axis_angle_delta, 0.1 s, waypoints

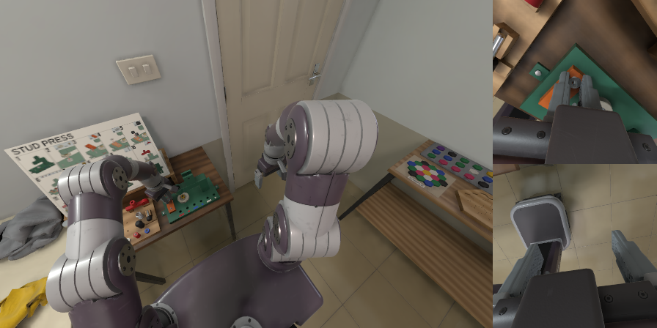R 276 -309 195, 0 0 -100, 0 -100 0, 94. L 516 91 24, 1 0 -100, 54 -84 0, 16. Base. Camera 8 -40 734, 54 -33 -77, -52 -86 0

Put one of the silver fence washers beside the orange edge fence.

right position: 0.0 0.0 0.0; rotation: -0.50 -0.87 -0.03 0.1
left position: 0.0 0.0 0.0; rotation: 0.25 0.40 0.88 0.9; gripper: 2.2
base: 0.0 -0.1 0.0
